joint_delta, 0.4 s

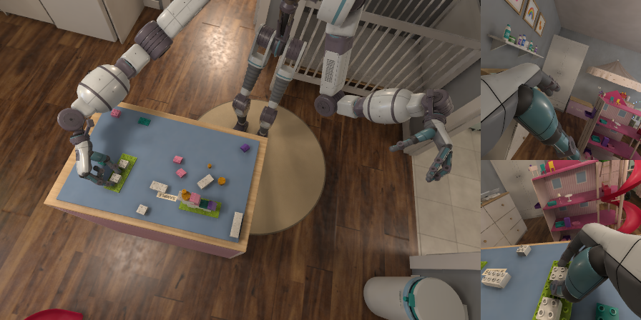R joints 68 27 -23 38 88 -62 -16, 922 -306 40, -9 71 -70, 99 13 0, 17, tips 24 32 153, 25 82 155, 9 56 79. L joints 26 15 68 122 65 -80 15, 470 638 323, 79 -43 -43, -60 -69 -41, 119, tips 21 13 152, 30 -130 154, 6 -130 154. Torso joints 521. Base. Camera 1042 195 1022, -40 -8 -91, -43 90 11

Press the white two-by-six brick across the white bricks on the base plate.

R497529475575502501572517t498488500i497513500m500498511 B500500500
